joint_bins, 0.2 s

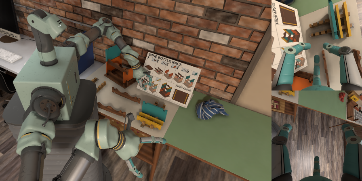R joints 54 82 -26 141 112 -91 137, 408 -307 397, 61 26 -75, 56 -81 18, 142, tips 0 -82 147, 71 41 147, -71 41 147. L joints 100 69 -121 123 -138 60 -54, 484 329 187, 45 -10 -89, -24 -97 -1, 40, tips 0 28 147, 23 -14 146, -24 -14 147. Torso joints 497. Base. Camera 323 -710 1020, 7 76 -64, 100 -4 6

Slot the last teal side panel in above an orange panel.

128 128 128 128 128 128 128 255 128 128 128 128 128 128 128 128 128 119 103 130 111 137 115 121 71 128 128 128 128 128 128 128 128 128 128 128 128 128
